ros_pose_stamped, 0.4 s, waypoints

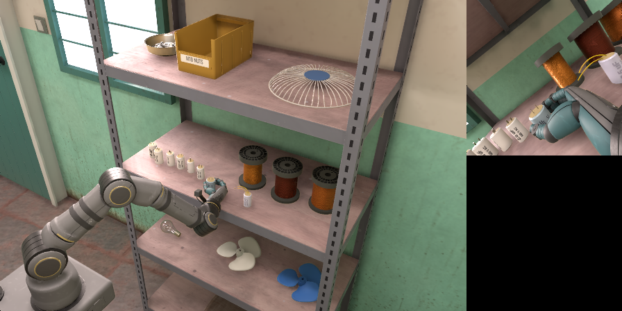R 621 -151 35, 51 86 -8, 86 -51 -1, 24, tips 14 21 104, 18 56 105, 3 57 105. Camera -337 -843 937, 71 44 -55, 53 -85 0
pose: {position: {x: 0.6207, y: -0.1510, z: 0.0350}, orientation: {x: -0.641, y: -0.361, z: -0.588, w: 0.336}}
gripper: {position: 0.0237}
thumb: {thumb_x: 0.0142, thumb_y: 0.0205, thumb_z: 0.1040}
index: {index_x: 0.0180, index_y: 0.0564, index_z: 0.1051}
middle: {middle_x: 0.0033, middle_y: 0.0573, middle_z: 0.1051}

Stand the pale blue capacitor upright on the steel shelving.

pose: {position: {x: 0.6191, y: -0.1519, z: 0.0350}, orientation: {x: -0.642, y: -0.363, z: -0.586, w: 0.334}}
gripper: {position: 0.0109}
thumb: {thumb_x: 0.0142, thumb_y: 0.0195, thumb_z: 0.1040}
index: {index_x: 0.0178, index_y: 0.0574, index_z: 0.1051}
middle: {middle_x: 0.0033, middle_y: 0.0583, middle_z: 0.1051}
